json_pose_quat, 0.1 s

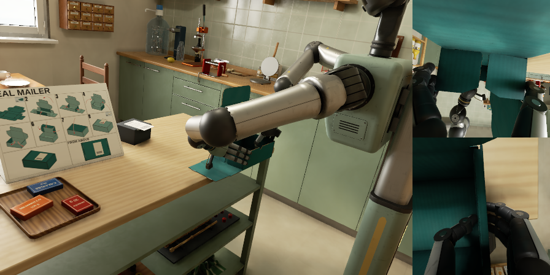R 468 -124 848, 31 -4 -95, -1 -100 4, 10, tips 0 -14 142, 23 14 145, 0 14 145, -23 13 145. L 477 100 876, -2 -90 -44, 100 0 -5, 126, tips 0 89 137, 23 -86 139, 0 -87 139, -23 -87 138. Base. Camera -185 1118 1380, 58 -74 -35, -75 -65 12
{"right": {"position": [0.468, -0.124, 0.848], "rotation": [0.019, 0.988, -0.003, 0.155], "gripper": 0.010, "thumb": [0.000, -0.014, 0.142], "index": [0.023, 0.014, 0.145], "middle": [0.000, 0.014, 0.145], "ring": [-0.023, 0.013, 0.145]}, "left": {"position": [0.477, 0.100, 0.876], "rotation": [0.357, 0.591, 0.610, -0.389], "gripper": 0.126, "thumb": [0.000, 0.089, 0.137], "index": [0.023, -0.086, 0.139], "middle": [0.000, -0.087, 0.139], "ring": [-0.023, -0.087, 0.138]}, "base": [0.000, 0.000, 0.000]}

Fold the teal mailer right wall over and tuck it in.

{"right": {"position": [0.467, -0.124, 0.849], "rotation": [-0.036, 0.987, 0.006, 0.155], "gripper": 0.000, "thumb": [0.000, -0.002, 0.138], "index": [0.023, 0.008, 0.144], "middle": [0.000, 0.008, 0.144], "ring": [-0.023, 0.006, 0.144]}, "left": {"thumb": [0.000, 0.088, 0.137], "middle": [0.000, -0.085, 0.140], "ring": [-0.023, -0.086, 0.139]}}
